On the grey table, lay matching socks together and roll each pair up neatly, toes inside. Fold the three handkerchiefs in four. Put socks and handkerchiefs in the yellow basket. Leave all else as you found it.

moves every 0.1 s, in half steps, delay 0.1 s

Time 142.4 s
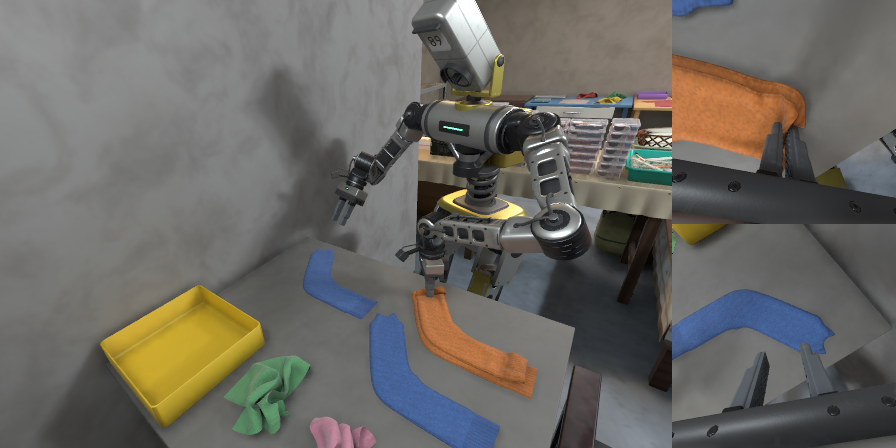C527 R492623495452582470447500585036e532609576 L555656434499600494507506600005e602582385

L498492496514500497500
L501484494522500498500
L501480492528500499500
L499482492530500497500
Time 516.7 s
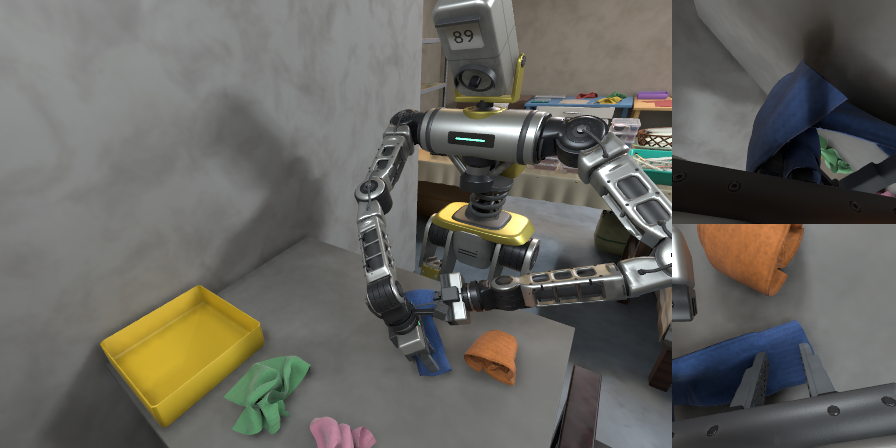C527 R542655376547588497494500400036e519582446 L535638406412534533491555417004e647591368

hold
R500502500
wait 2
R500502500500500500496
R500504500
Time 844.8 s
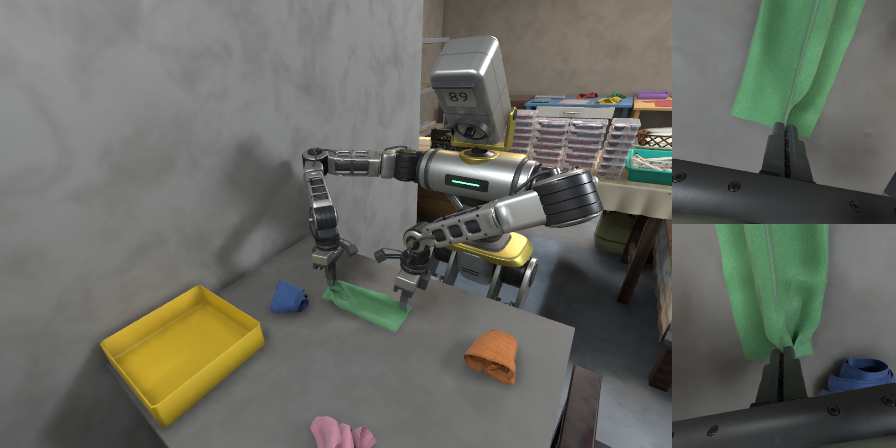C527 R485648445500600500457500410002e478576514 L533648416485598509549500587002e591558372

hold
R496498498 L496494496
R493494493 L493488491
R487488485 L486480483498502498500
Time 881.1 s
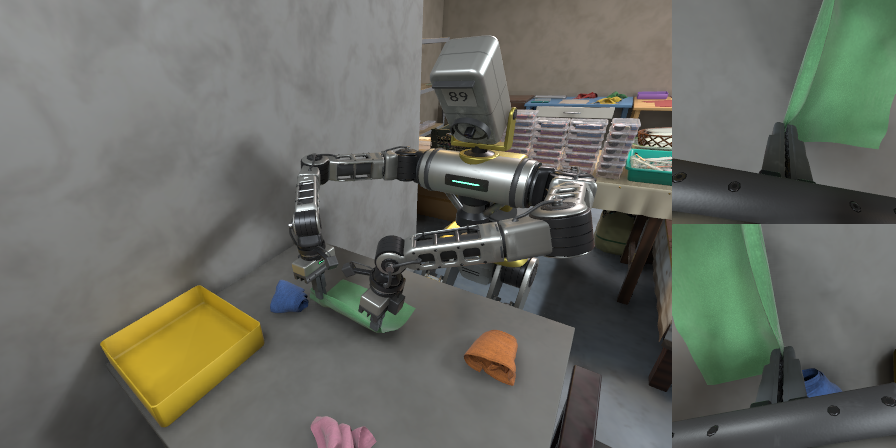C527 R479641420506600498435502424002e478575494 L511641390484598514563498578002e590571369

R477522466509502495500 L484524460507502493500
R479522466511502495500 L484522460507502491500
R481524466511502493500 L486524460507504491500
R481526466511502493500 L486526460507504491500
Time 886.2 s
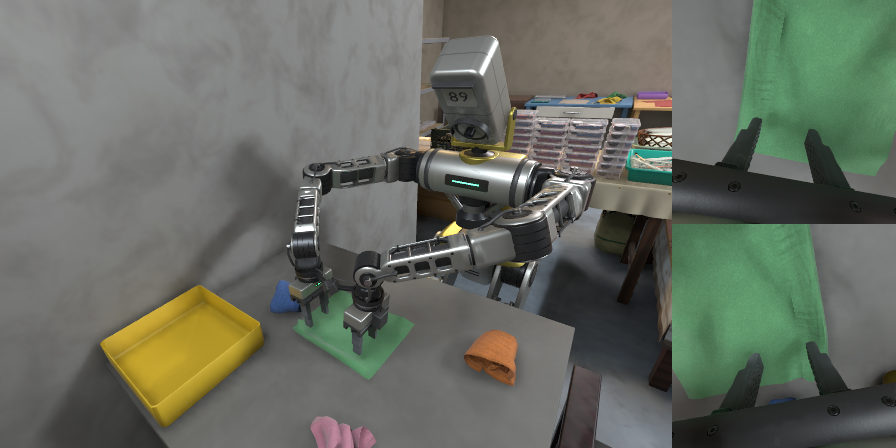C527 R476652411503600494435497424050e480580484 L505651387492600504565502576050e579578378

R504524496 L493522505
L498510502
R500502500
hold
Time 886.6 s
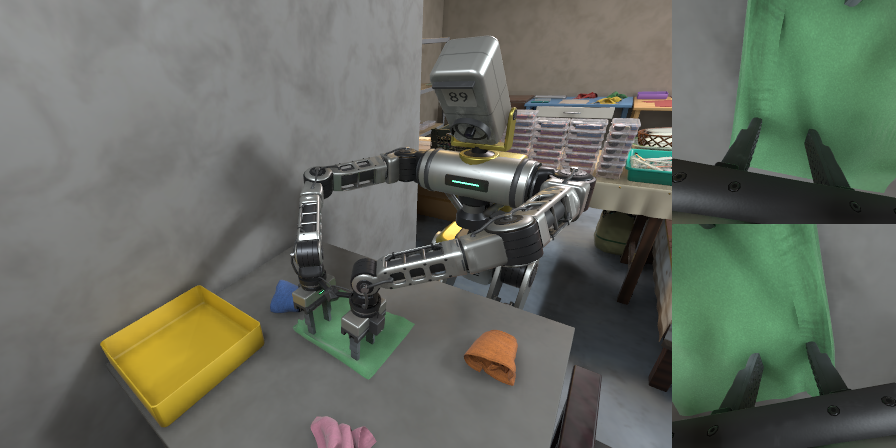C527 R477656410502600494435497424050e480582483 L504656388492600504565502576050e577581380

hold
L500500500
R500502500 L500502500
R500504500
L500502500
R500502500 L500504500
R500502500
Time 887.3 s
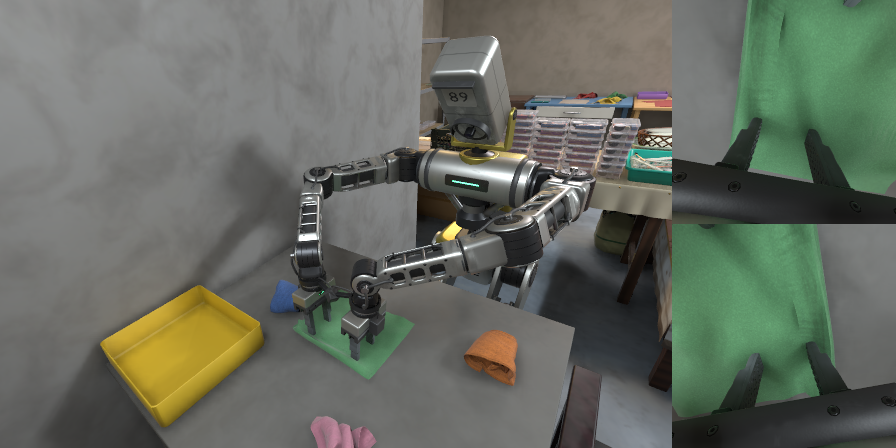C527 R477656410502600494435497424050e480582483 L504656388492600504565502576050e577581380

R500504500
L500502500
L500504500
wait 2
R498504498500500500540 L498504498500500500540
R495504493500500500540 L497504494500500500540
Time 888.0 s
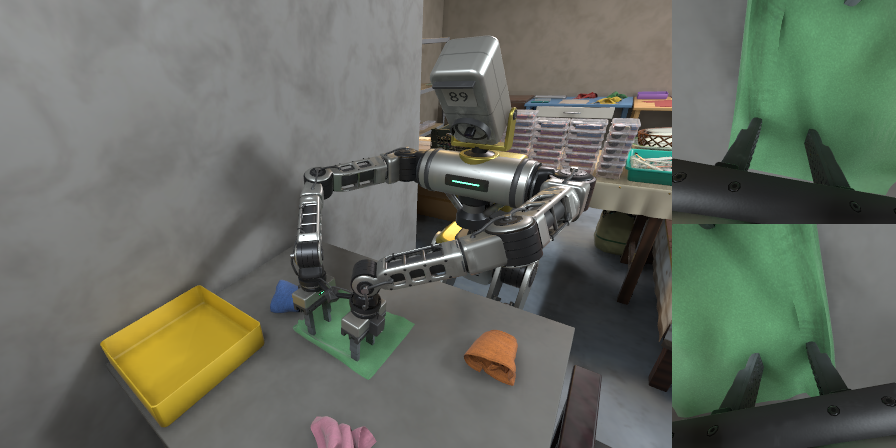C527 R477656410502600494435497424050e481582482 L504656388492600504565502576050e577582380

R495504493500500500540 L495504491500500500540
R497504494500500500520 L495504493500500500526
R496504496
hold
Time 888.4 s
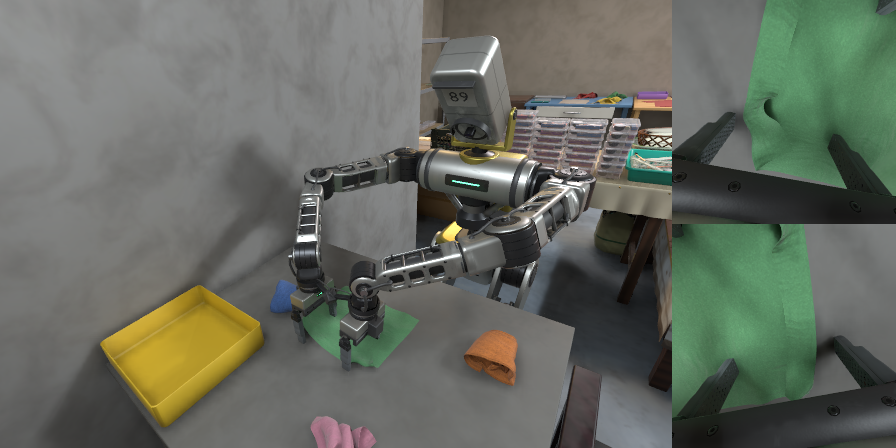C527 R476656409502600495435497424110e481583481 L503656387492600504565502576106e576583381

hold
hold
R498498498498500500460 L498496498498500500460
R498488498498500500460 L498486498498500500460
R498470500498500502460 L498470500500500502460
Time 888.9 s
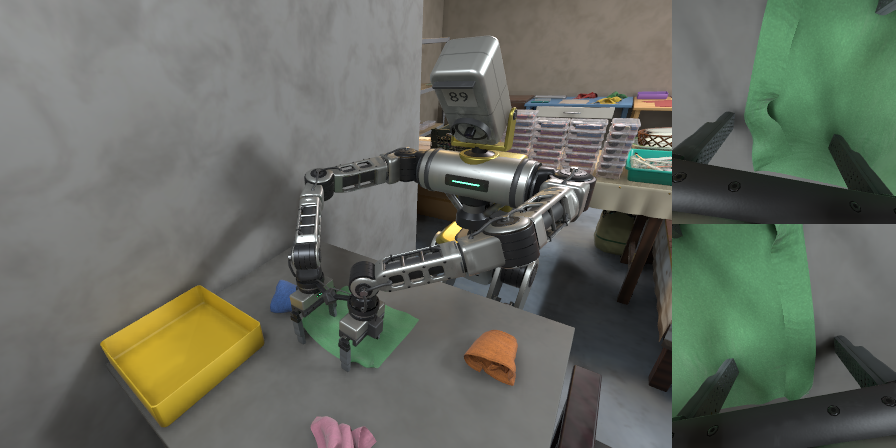C527 R476656409503600495435498424098e481583481 L503656387493600504565502576095e576583381

R500458500498500502490 L500460500500500502464
R502462500496500502490 L502464498500500504500
R500472500492500501474 L502474500499502510500
R500480504488500503500 L504482498496502516500
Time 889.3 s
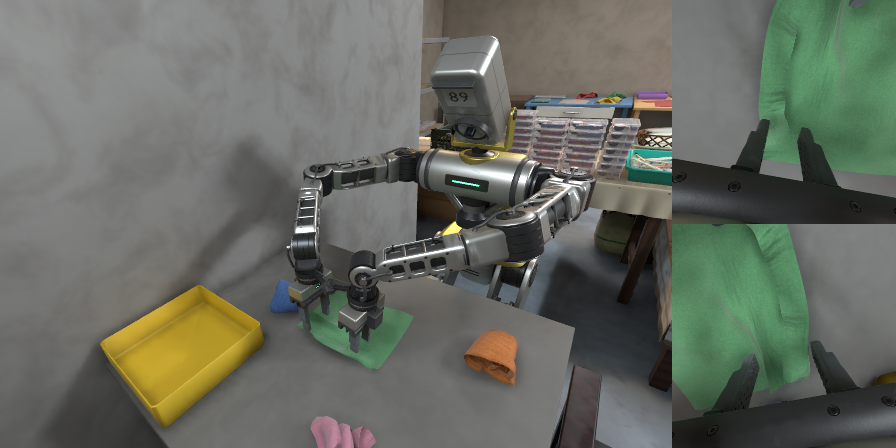C527 R476649409502600493435496424055e480580483 L502649387491600504565503576034e578579379

R499484508481498504500 L508486499496502522500e542474464
R497488514480498504500 L516490500496504524500e544474462
R496488520480498504500 L520490500496504524500e550476463
R496490522479498506500 L524492500497504526500
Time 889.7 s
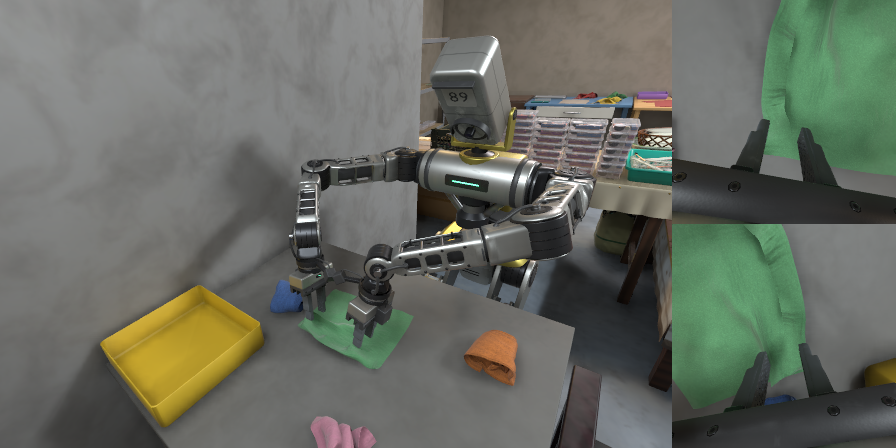C527 R475645410499598481436485424034e478579492 L504646387477597501565515574034e586574372

R495492526479498506500 L530494501497504526500
R495492530480498504500 L534494499496504524500
R495494534480498504500 L536496500496504524500
R494496538480498504500 L540498500496504524500
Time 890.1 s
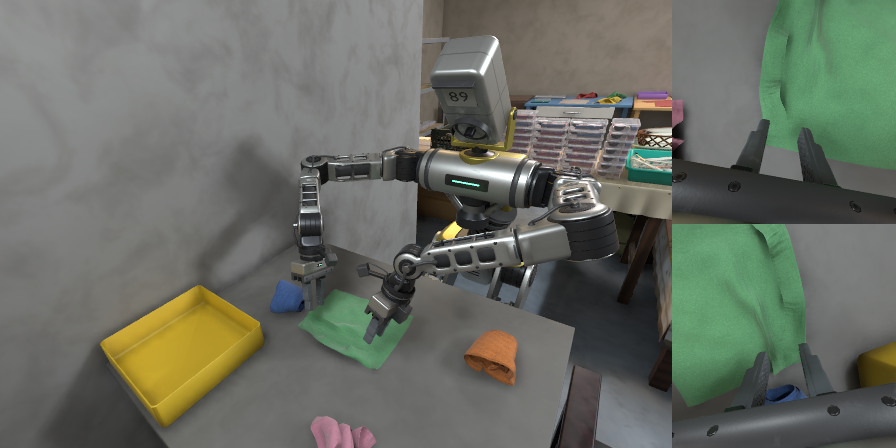C527 R474643416496594466438471427034e477579506 L511644387459591499563529572034e597570365

R494496538480498504500 L542498500496504522500
R495498530483498504500 L532500501498504518500
R496500518492498503500 L520500502499502512500
L510502501
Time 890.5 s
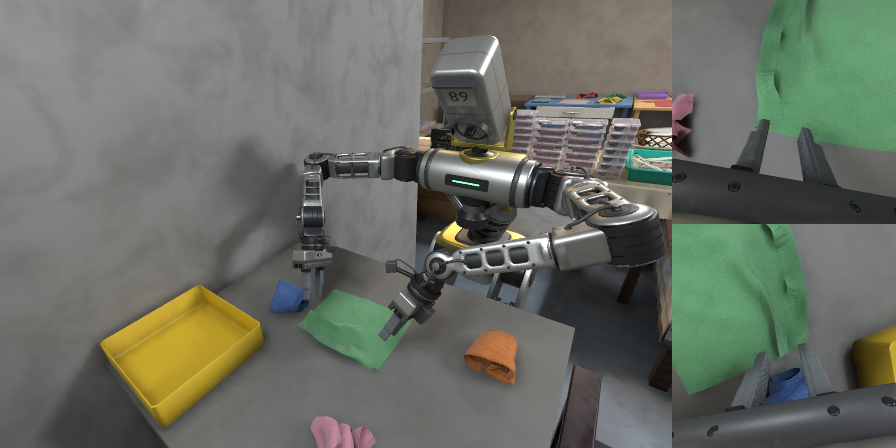C527 R473642423493588453440458431034e478581520 L519644387444583498559541569034e609570360

R500500502498500500500 Le502494500
Re498496500
hold
hold
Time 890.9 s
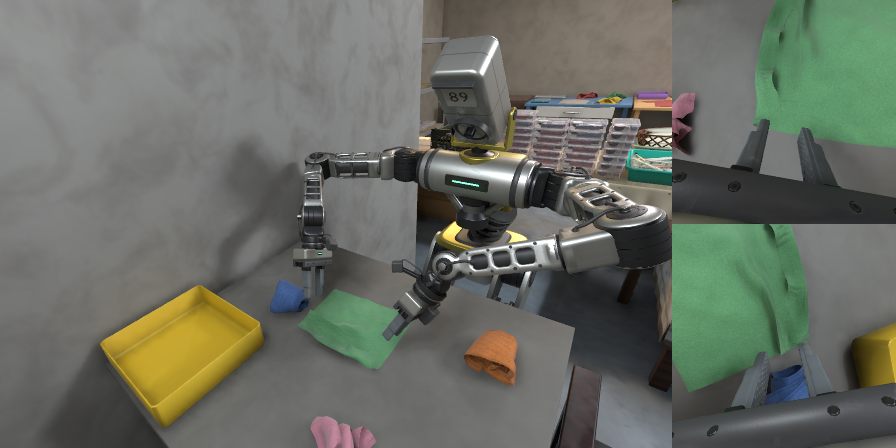C527 R473643424493587451441457432034e479581522 L520644387443582498558543569034e611570359

hold
hold
R500500500504500498516 L500500502500500496516
R500500500508498499500 L500500502501498492500
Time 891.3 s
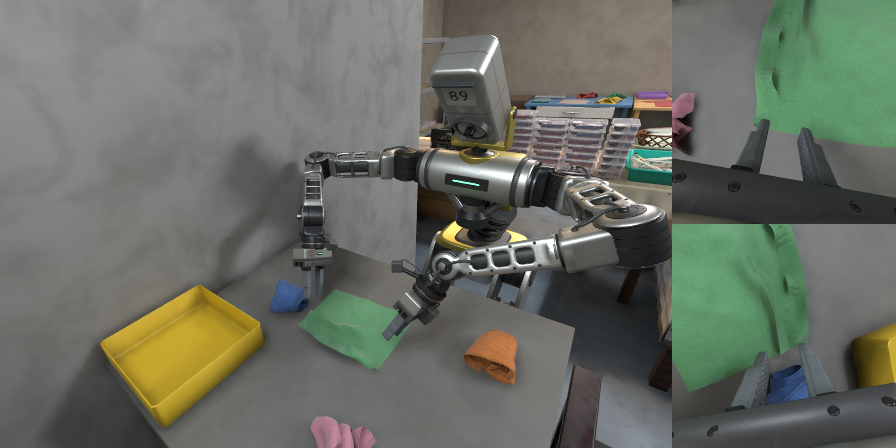C527 R473642424493587451441457432034e479581522 L520644387443582498559543569034e611570359

R500500498512498499500 L500500504501494486500
R500502498516498498500 L499502506502492480500
R498504498520498498500 L497502508504492476500
R500504496520498498500 L499502508504492476500
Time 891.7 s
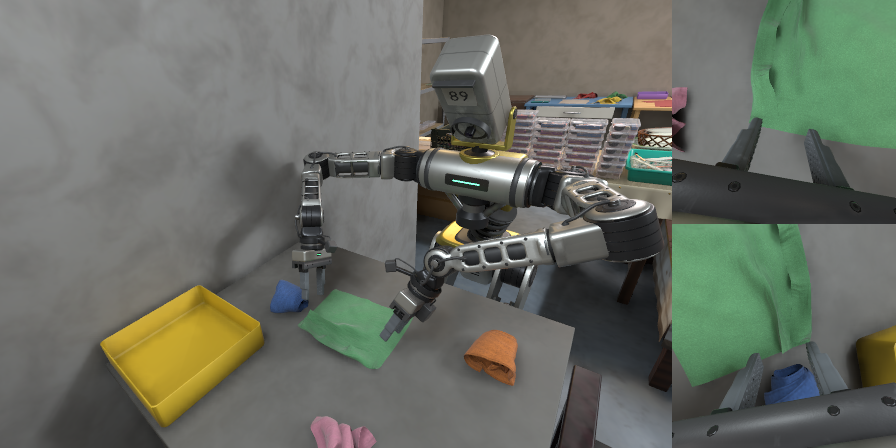C527 R473643424494590457441462428050e478580518 L520644388449586497560537571050e606568361

R500504496520498498500 L499504508504494476500
R500506498520498498500 L499504506502494476500
R500508498520498498500 L499506506502492476500
R500508498520498498500 L500508504502492476500
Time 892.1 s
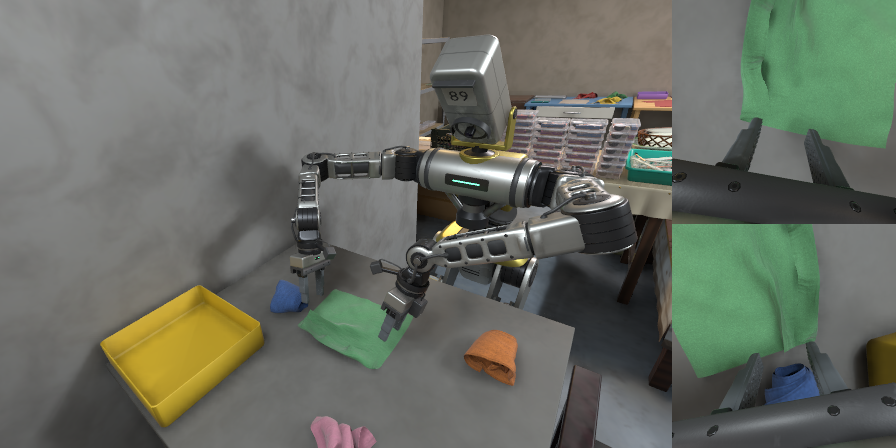C527 R473644423497596473442476422050e477578509 L520645389468595498561523575050e599566365

R500508498520498498500 L500508504504492476500
R500510500520500498500 L500508504504492476500
R500510500520500498500 L500510504502492476500
R500512500518498498500e504494458 L500512502502492478500
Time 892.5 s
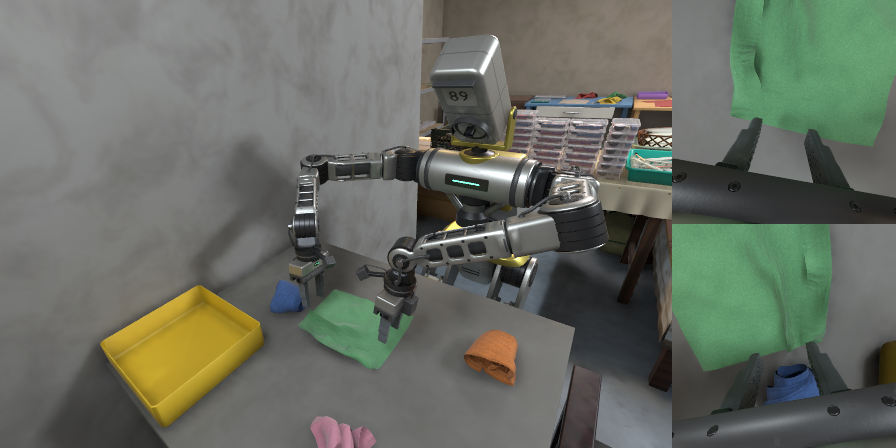C527 R473646423498599488442489419050e477578501 L519646390485599499560510580050e592568369

R500516500516498498500 L500514500502494482500
R500520500512498499500 L500518500501496488500
R500532500 L500528500501498494500e483514510
R500540500 L500536500e489512507
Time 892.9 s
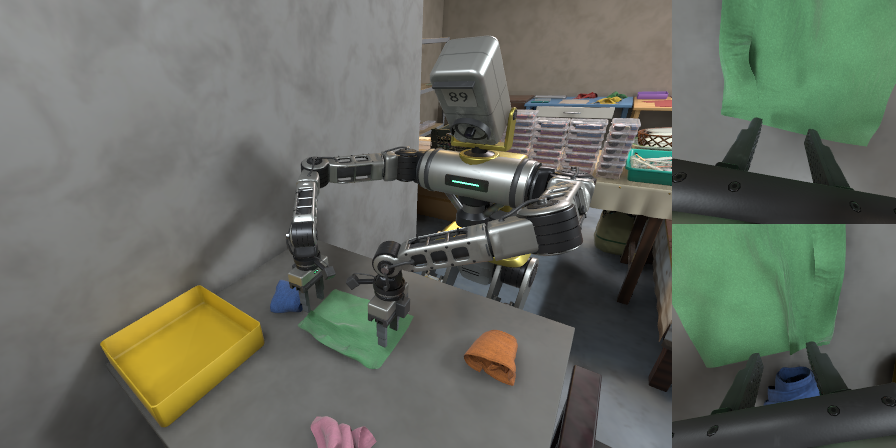C527 R473649423500600500443500418050e478578493 L519649391499600500557501582050e586571372

R500534500 L500530500500500500500e494512503
R500522500 L500520500
R500510500 L500510500
R500504500 L500504500
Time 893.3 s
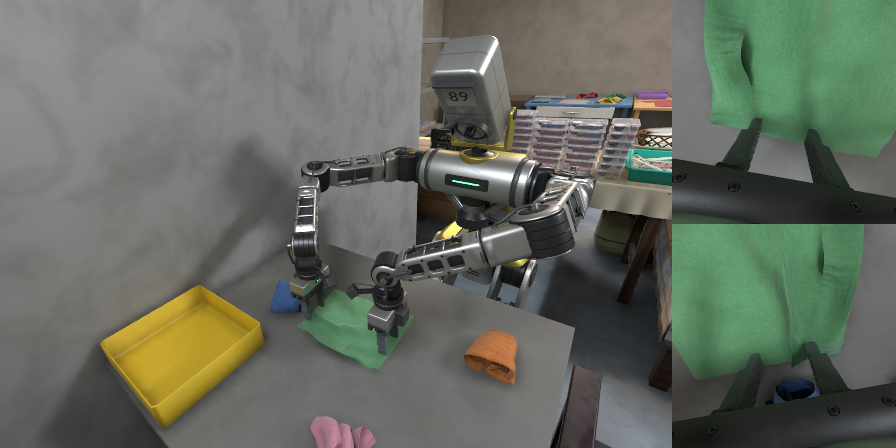C527 R473656423500600500444500417050e478580492 L519656391500600500556500583050e584574373

hold
hold
R500502500 L500500500
R500504500 L500502500
L500504500
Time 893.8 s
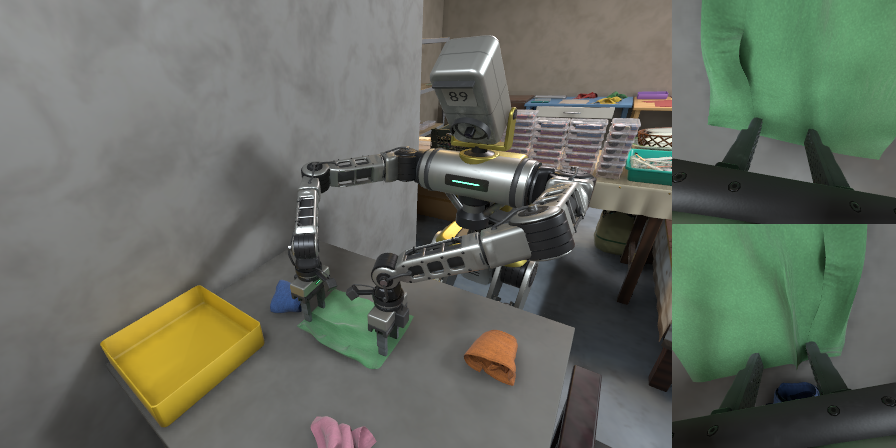C527 R473656423500600500444500417050e478581492 L520656391500600500557500582050e584574373

R500504500 L500504500
L500504500
R500506500 L500504500
L500506500
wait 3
R500506502502500498497 L500506500500500498497
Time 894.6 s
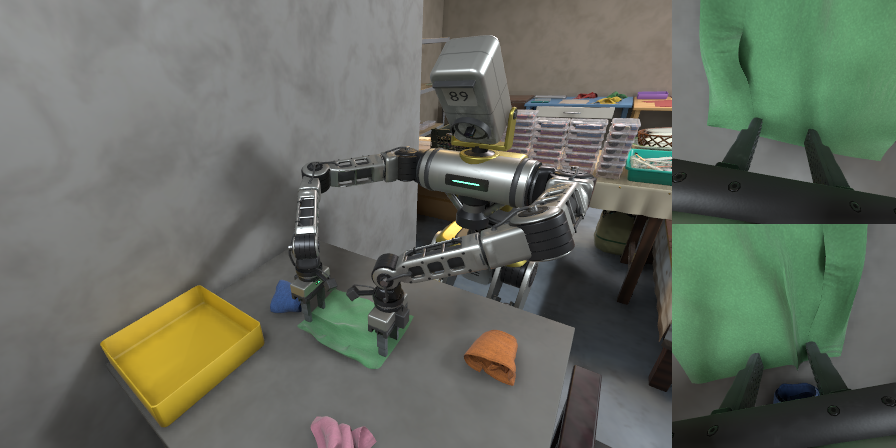C527 R473657423499600500444500417050e478581492 L520657391500600500557500582050e584575373

hold
R500506500502500498497 L500504500500500500497
hold
R500506502500500498497 L500506500502500500497
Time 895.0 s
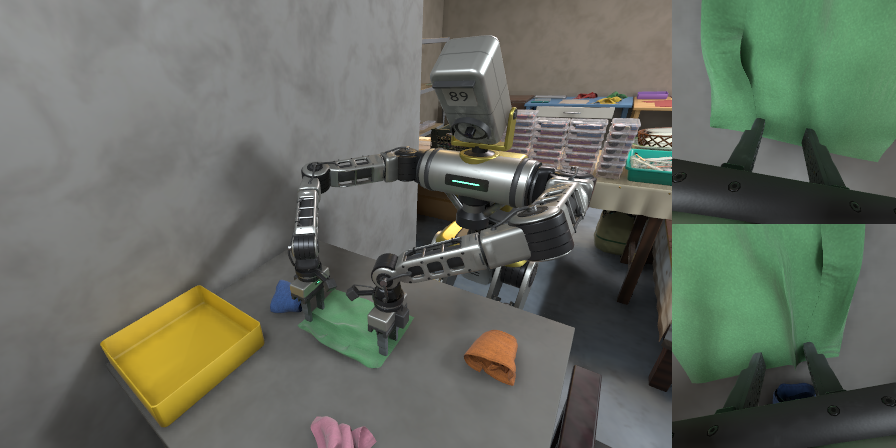C527 R473657423500600500443500418045e478581492 L519657391499600500557501582044e584575373

hold
R502506502502500500497 L500504500500500498497
hold
R502506502502500498497 L502506500500500500497
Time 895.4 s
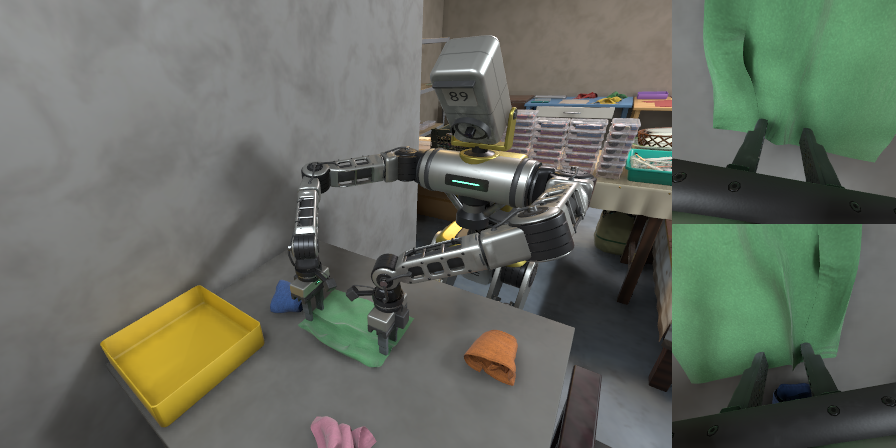C527 R473657423499600500443499418039e478581492 L519657391500600500557500582038e584575373

hold
R500506502502500498497 L502506500500500498497
R500508502
R502508504502500500497 L500506500502500498497
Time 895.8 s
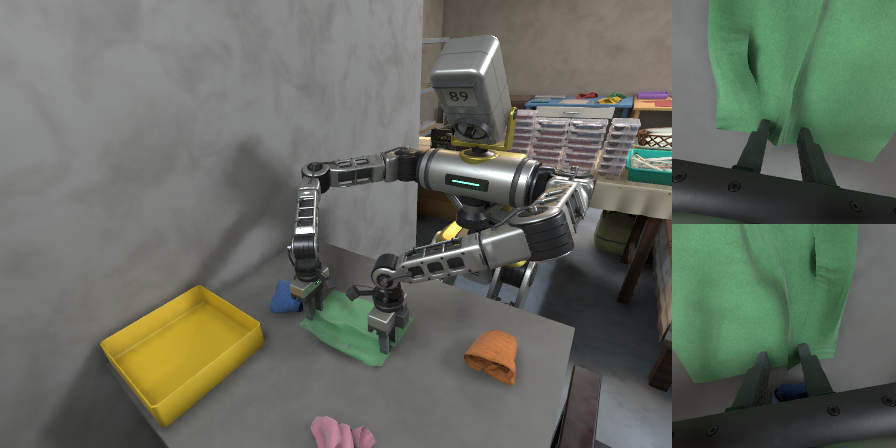C527 R473657423500600500443500418033e478581492 L519657391500600500557500582032e584575373

hold
R502508504502500498497 L502506502500500500497
hold
R500508502502500498497 L502506500500500498497
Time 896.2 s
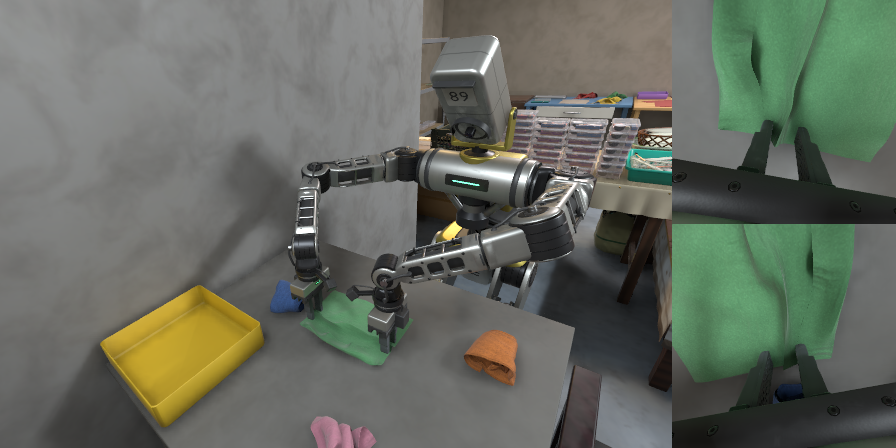C527 R473657423500600500443500418028e478581492 L519657391499600500556501583026e584575373

hold
R502506504502500498497 L500506500502500498497
R502508504
R500508502502500500497 L502506502500500500497
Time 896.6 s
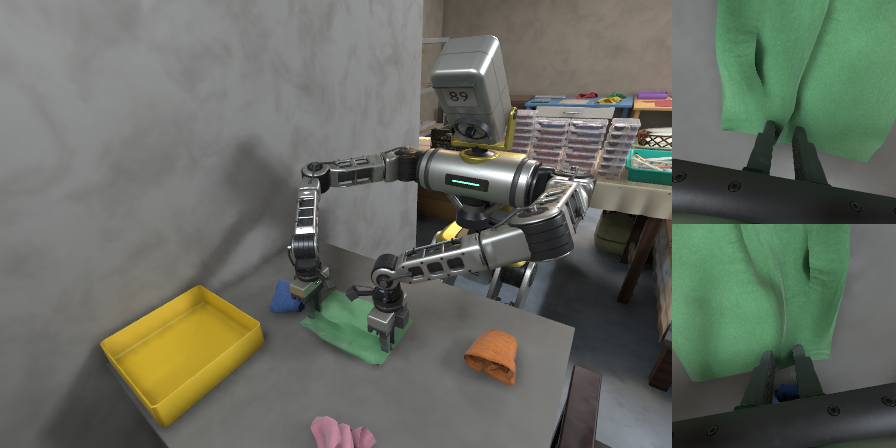C527 R473657423500600500443500418022e478581492 L519657391500600500556500583021e584575373

R500508502
R502508502502500498497 L502506500500500498497
hold
R502508504502500498497 L502506500502500498497
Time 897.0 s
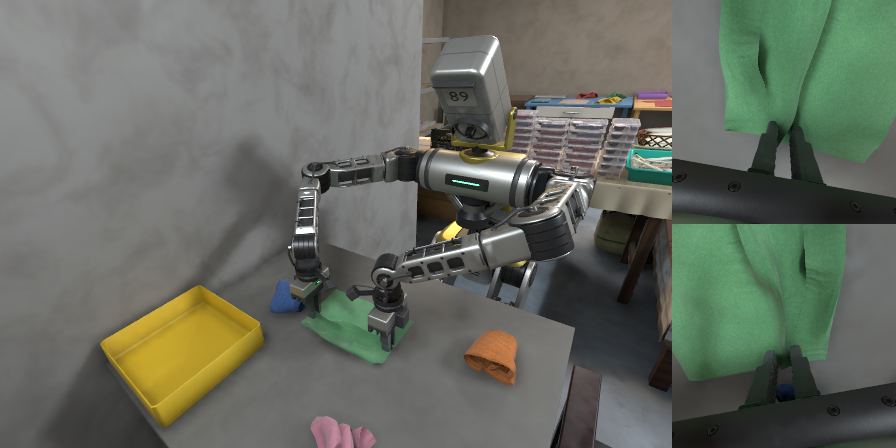C527 R473657423500600500443500418016e478581492 L519657391499600500556501583015e584575373

hold
R502508504502500500497 L502508502500500500497
hold
R500508502502500498497 L502506502500500498497
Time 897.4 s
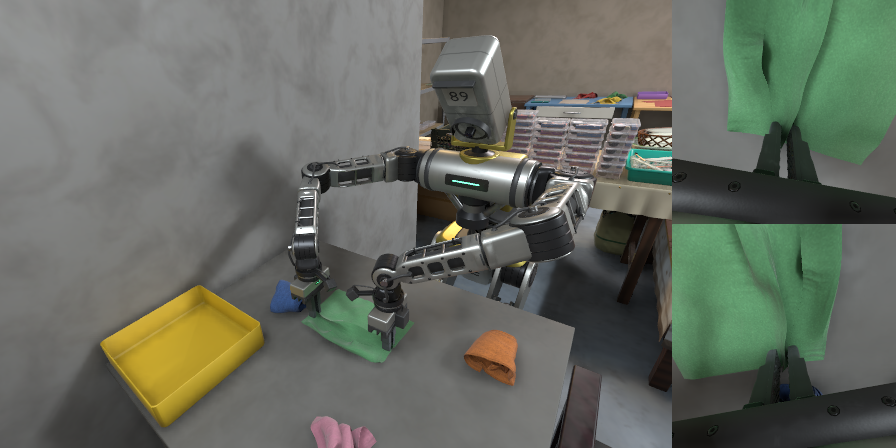C527 R473657423499600500443499418011e478581492 L519657391499600500556501583009e584575373

hold
R500508502502500498497 L502506500502500498497
hold
hold
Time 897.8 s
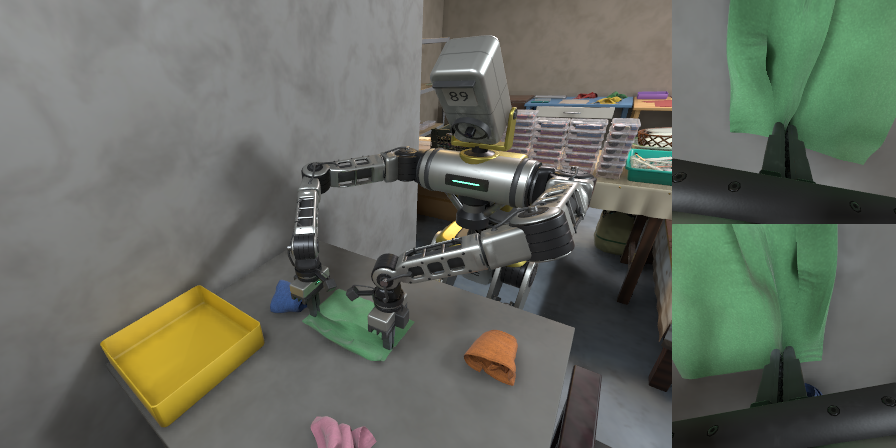C527 R473657423500600500443500418002e478581492 L519657391499600500556500583002e584575373

L502508502500500498508
hold
R500508502500500500508
L502506500
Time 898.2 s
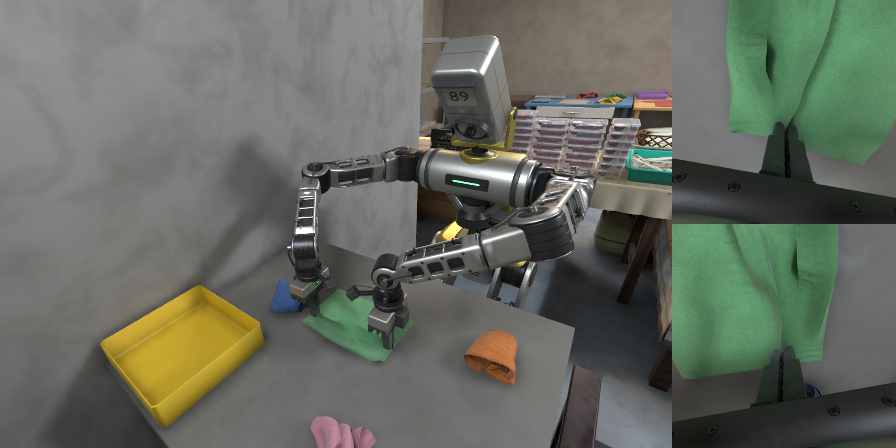C527 R473657423500600500443500418002e478581491 L519657391499600500556500583002e584575373

R500510502
hold
R500508502
L500508500
hold
hold
hold
L502506500
hold
hold
hold
L502508500
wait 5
R500502502 L502500500
R502494502 L500492500502502500500
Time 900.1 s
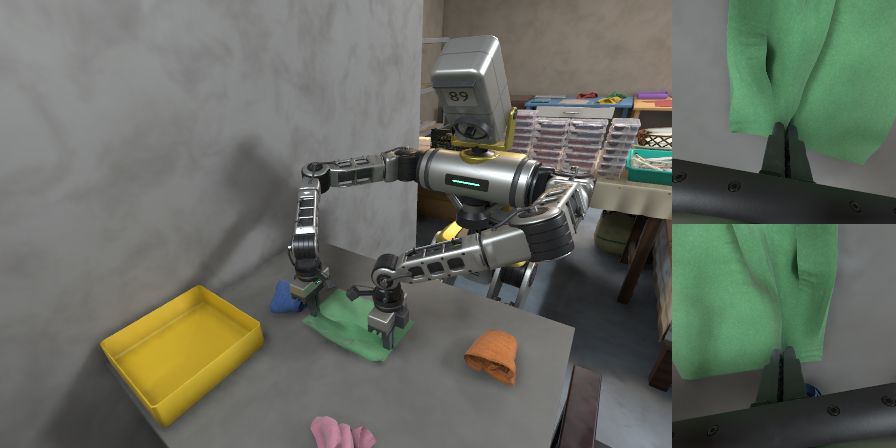C527 R473657423500600500443500418002e478581492 L519657391500600500556500583002e584575373

R502476500500502498500 L500474498502502502500
R502458498 L500458496504502504500
R502452498498502498500 L499452494504502504500
R502454498498502496500 L499454494504504504500
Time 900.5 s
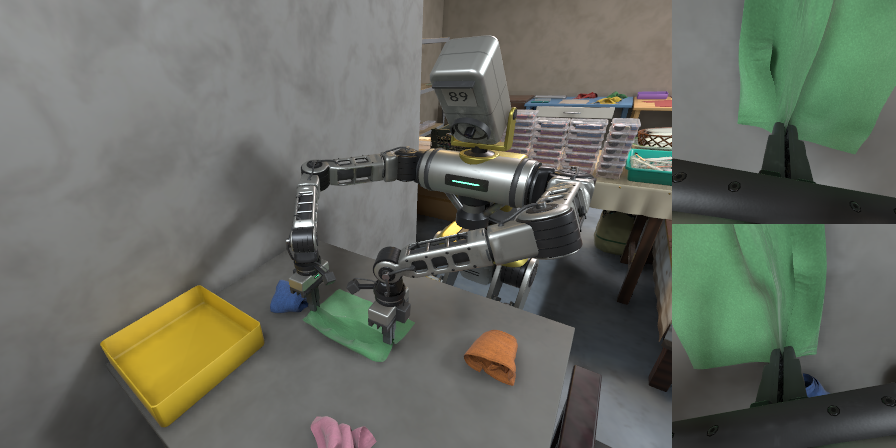C527 R473651423501600500442500418002e478579493 L519650390498600502558500582002e586573372

R500454496500504496500 L499454492504504504500
R502454496500504498500 L499454492e513478495
R502454496498502498500 L497454492504502504500e510476497
R502454496498502498500 L497452492504502504500e515478495
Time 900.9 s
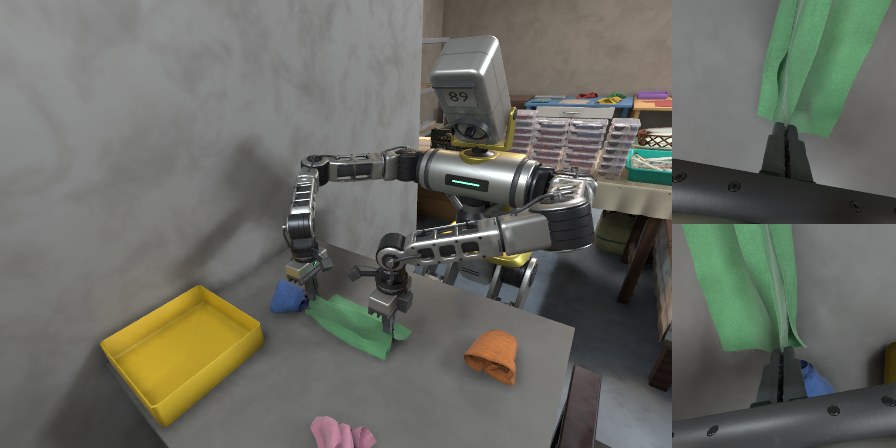C527 R474641422503600499441501420002e478576494 L519640388495600504559500580002e590568370

R501454494498502498500 L497454490504504504500e513482495
R501454492498504498500 L497456488504504504500
R499454492498504498500 L495456485504502504500
R499458492498502498500 L497458488504502504500
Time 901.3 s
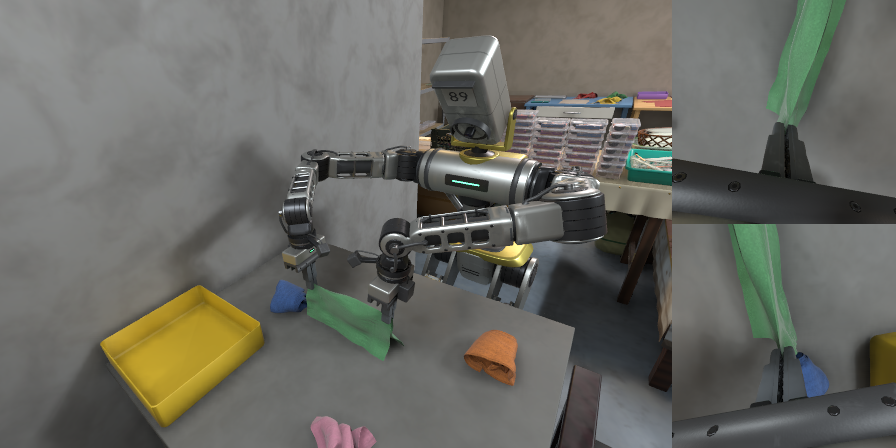C527 R474630421505600497439501421002e478572494 L518630386491599507561500579002e593564369

R501468492e504480496 L497468492
R501480494500502498500 L499480494
L498490496
hold
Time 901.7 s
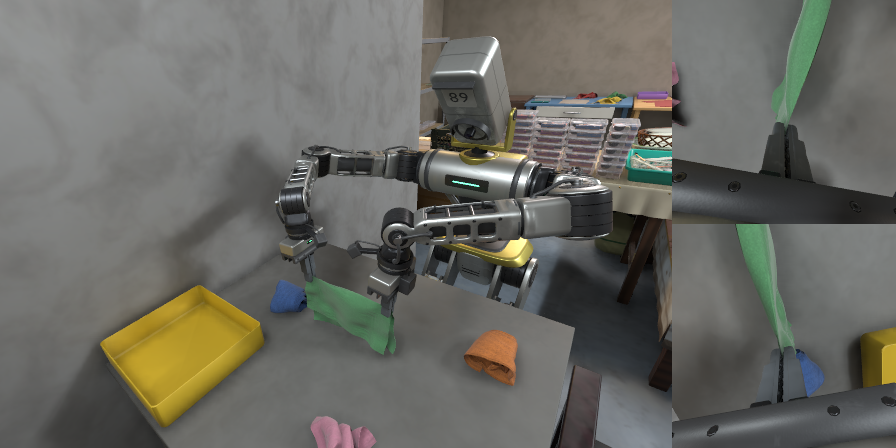C527 R474624419506600497438501422002e479569493 L518624384490599509562499578002e594562369

hold
hold
hold
hold
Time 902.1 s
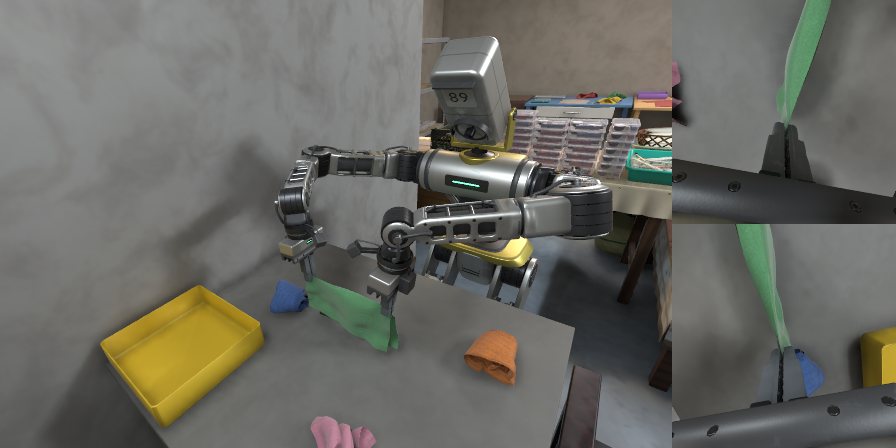C527 R474624419506600497438501422002e479569493 L518624384490599509562499578002e594562369

hold
hold
hold
hold
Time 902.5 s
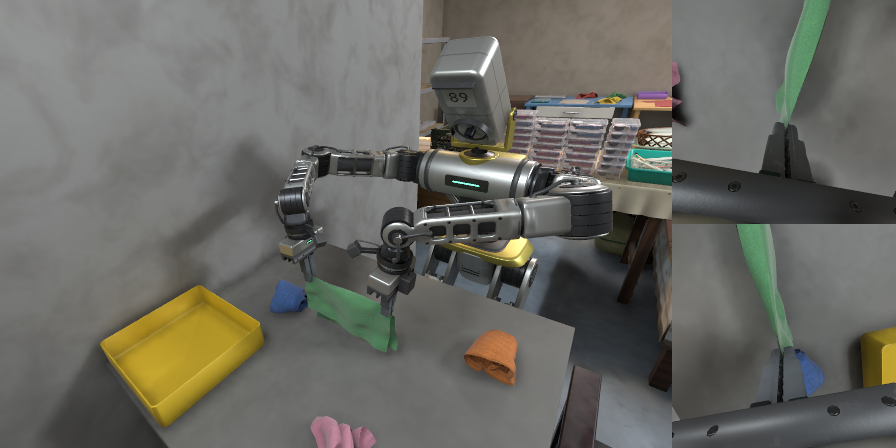C527 R474624419506600497438501422002e479569493 L518624384490599509562499578002e594562369

hold
hold
hold
hold
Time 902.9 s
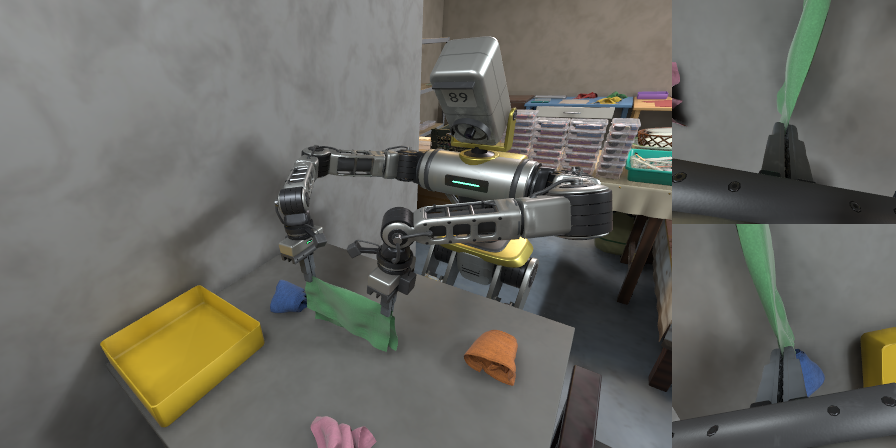C527 R474624419506600497438501422002e479569493 L518624384490599509562499578002e594562369

hold
hold
hold
hold
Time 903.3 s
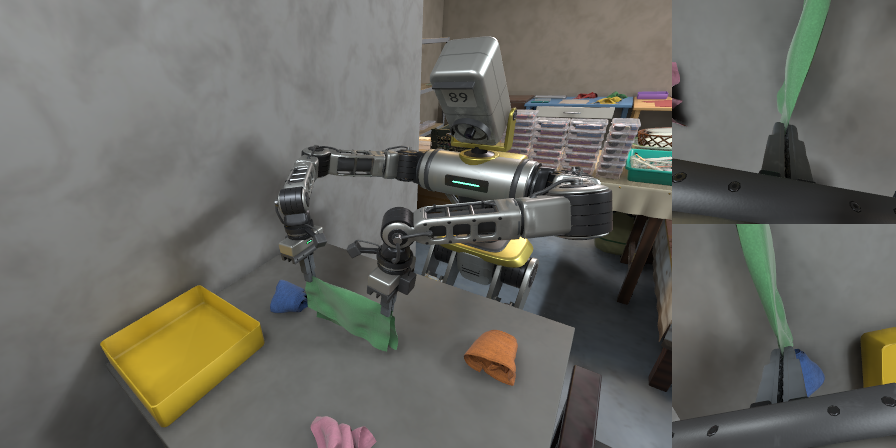C527 R474624419506600497438501422002e479569493 L518624384490599509562499578002e594562369

hold
hold
hold
hold
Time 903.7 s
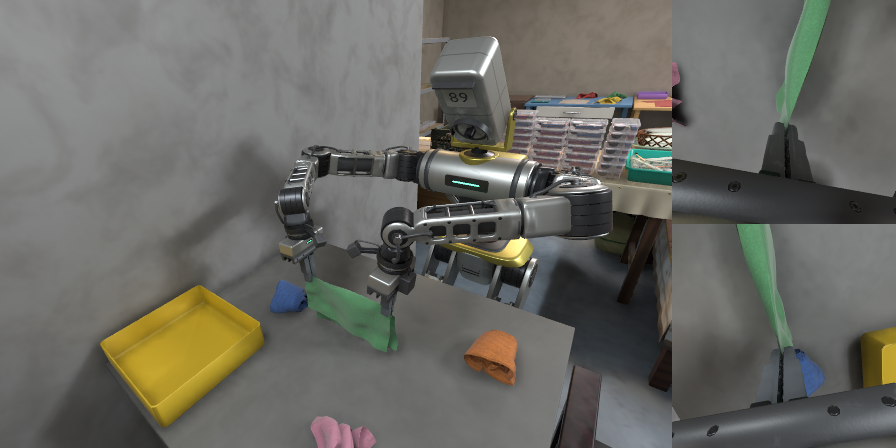C527 R474624419506600497438501422002e479569493 L518624384490599509562499578002e594562369

hold
hold
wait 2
R502504502 L502506502
R503510506500500502500 L503512506
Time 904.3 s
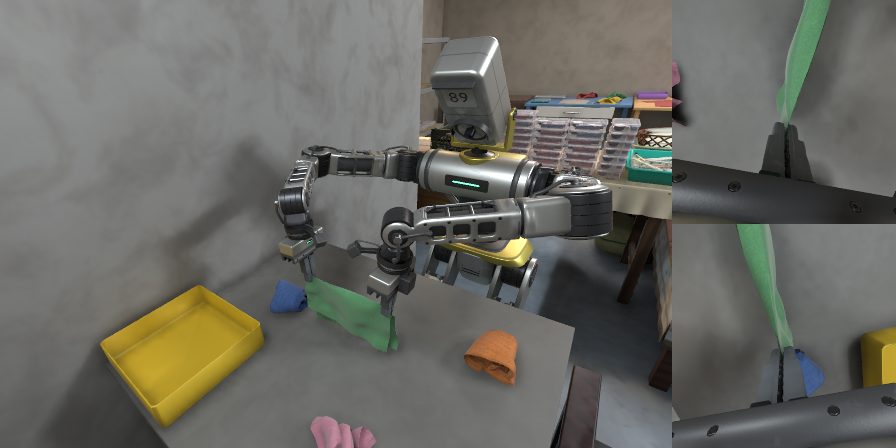C527 R474625419506600497438501422002e479569493 L518624384490599509562500578002e594562369

R507520511 L507522511498502500500
R511528513500500502500 L511528513e500500498
R514530517498500504500 L514532517496500500500
R514530517493500507500 L516532520492500503500
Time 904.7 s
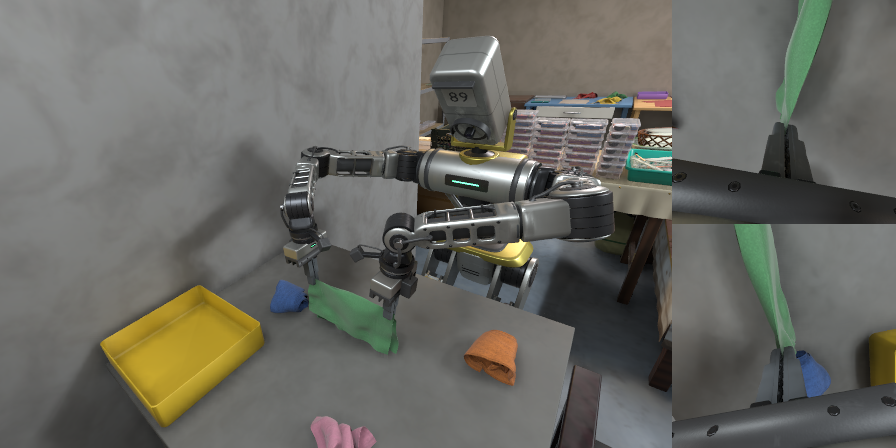C527 R476629422504600496438500422002e478570495 L520629387490599507563500578002e595563368

R514532519489500509500 L516532520489500507500
R516532520489500509500 L516530520487500509500
R518530522487500509500 L516530520487500511500
R516528522487500511500 L516528522487500511500
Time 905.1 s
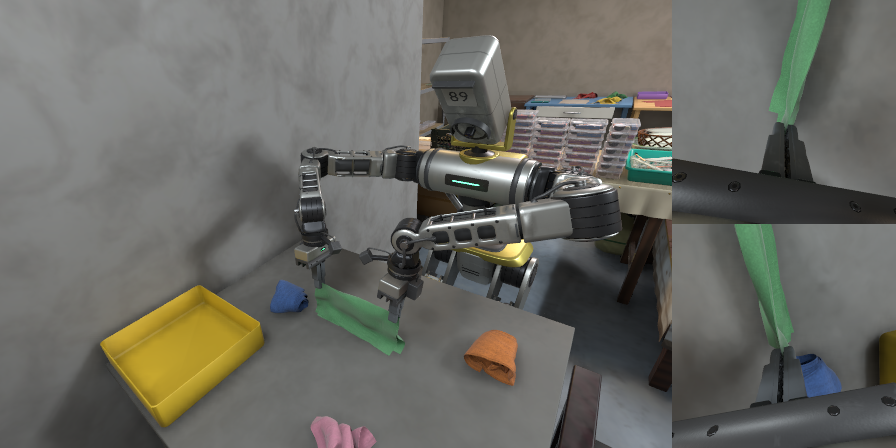C527 R478635425499599490438491422002e477572503 L523635390486599500562509578002e596562367

R516528522487500511500 L518528522487500511500
R518528522487500511500 L518528522487500511500
R518528524485500511500 L518528522487500511500
R518526524485500513500 L518526524485500511500e487488513
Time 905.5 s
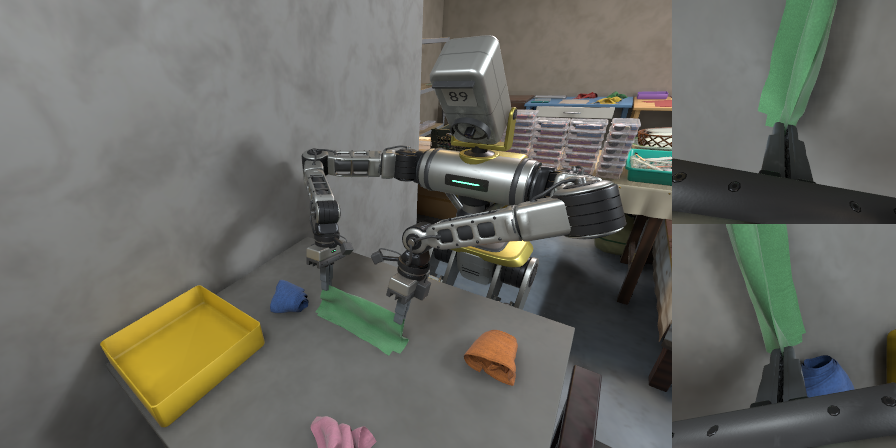C527 R483642431490597479439477424002e477575511 L527642396477597489561523576002e597561367

R520526524485500513500 L520524524485500511500
R520524524485500513500 L522524524485500513500
R520522524485500513500 L522524524485500513500
R522522526485500513500 L520522526485500513500
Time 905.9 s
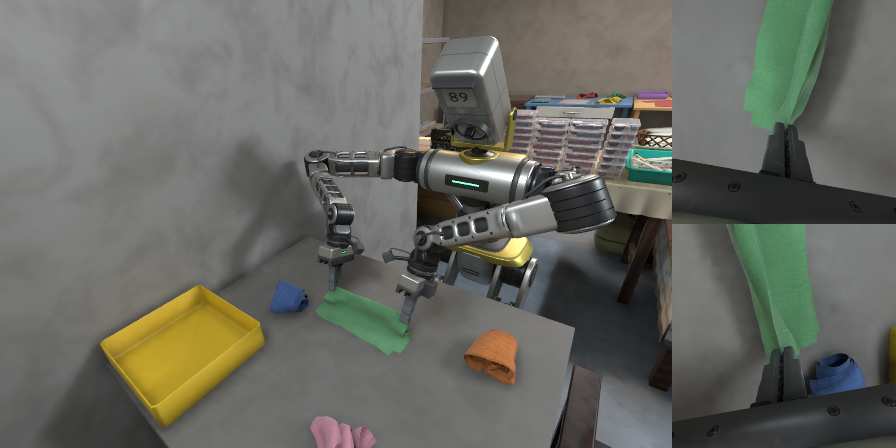C527 R487647436481593468442462427002e479579520 L531647401468592478558537572002e594560370

R522520526487498509500 L520520526487500509500
R521518528491500507500 L521518528491500507500
R521516528496500504500 L523516528
R522512526 L523514528
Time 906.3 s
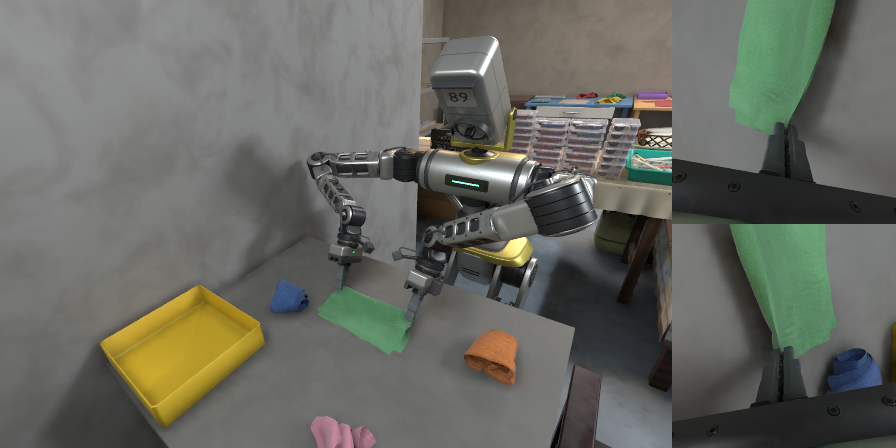C527 R492652442475588460445453431002e481583528 L536652407462588471556547569002e589562372

R518510522 L516510520
R511506513 L511506513498500500500e489500507
R505502507 Le491496507
hold
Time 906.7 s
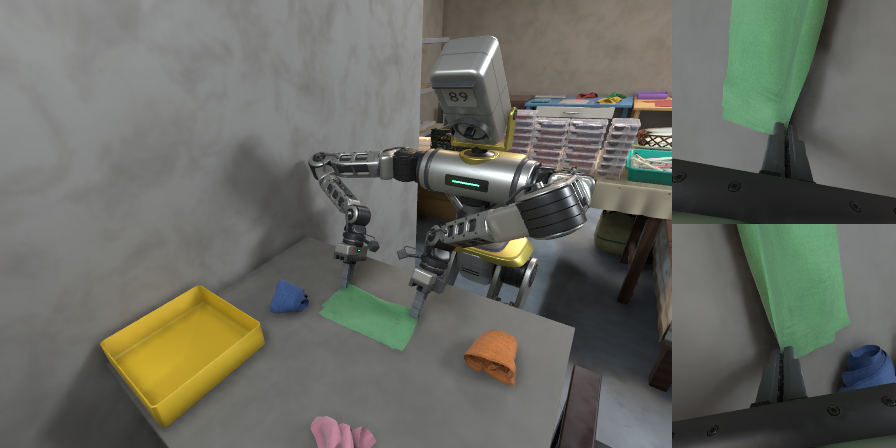C527 R495653446475588460445453431002e482584532 L539653411462588470555547569002e586564374

hold
L500500500
R500500500500500500520 L500500502500500500520
R502500502 L502498504
R505498507 L505496507
